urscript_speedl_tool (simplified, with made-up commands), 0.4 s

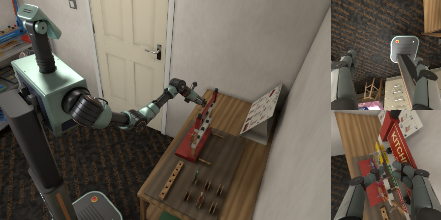R 259 979 1181, 65 72 24, 65 -36 -67, 16, tips 0 -11 146, 12 23 147, -12 23 146. L -492 1144 1199, -3 100 3, 67 4 -74, 126, tips 0 75 145, 12 -74 147, -12 -74 147. Base. Camera 1329, 3 66 75, 100 -5 0

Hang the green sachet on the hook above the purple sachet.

right: speedl(in_tool([-0.162, 0.010, -0.134, 0.14, 0.39, 0.21]), a=5)
right: rq_move(220)
right: set_thumb([0.000, 0.000, 0.000])
right: set_index([0.000, 0.000, 0.000])
right: set_middle([0.000, 0.000, 0.000])
left: speedl(in_tool([0.000, 0.000, 0.000, 0.00, 0.00, 0.00]), a=5)
left: rq_move(0)
left: set_thumb([0.000, 0.000, 0.000])
left: set_index([0.000, 0.000, 0.000])
left: set_middle([0.000, 0.000, 0.000])
set_base([0.000, 0.000, 0.000])
